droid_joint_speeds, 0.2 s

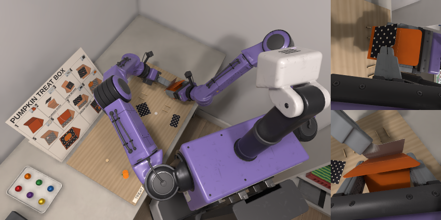R joints 113 15 41 120 5 61 108, 506 -19 93, 72 27 -64, 35 -94 0, 77. L joints 110 13 30 72 38 -71 138, 529 21 126, -30 -73 -62, -70 -28 66, 0. Torso joints 814. Base. Camera -41 332 1074, 40 -24 -88, -37 -92 8

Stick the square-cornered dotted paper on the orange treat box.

[0.00, -0.02, 0.01, 0.00, 0.01, 0.01, -0.01, 0.25, -0.28, -0.01, 0.08, -0.33, 0.19, -0.46, 0.34, 1.00, 0.000, 0.000, 0.000, 0.00]
